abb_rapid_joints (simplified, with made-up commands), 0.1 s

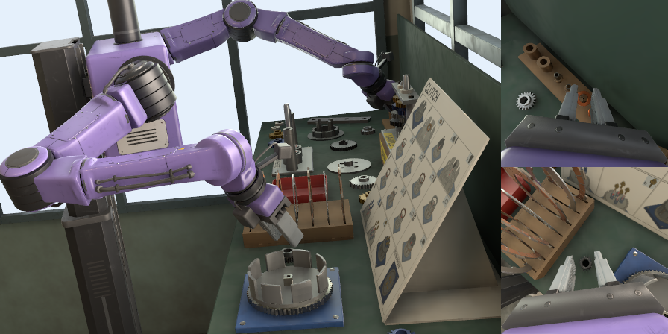R joints 109 147 71 130 71 84 -72, 271 -486 871, 46 26 -85, 50 -87 0, 38. L joints 108 -1 39 58 74 57 72, 735 100 895, 62 24 -75, 35 -94 0, 27. Torso joints 704. Base. Camera 84 -1526 1341, 13 94 -30, 98 -17 -13
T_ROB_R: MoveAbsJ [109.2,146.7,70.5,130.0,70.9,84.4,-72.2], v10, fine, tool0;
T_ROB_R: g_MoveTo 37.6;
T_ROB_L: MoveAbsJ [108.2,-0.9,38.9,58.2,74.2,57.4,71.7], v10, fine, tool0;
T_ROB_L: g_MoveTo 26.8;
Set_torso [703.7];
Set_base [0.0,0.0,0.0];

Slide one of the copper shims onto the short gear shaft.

T_ROB_L: MoveAbsJ [112.7,5.9,41.2,67.5,74.0,49.3,65.8], v400, fine, tool0;
T_ROB_L: g_MoveTo 0.2;
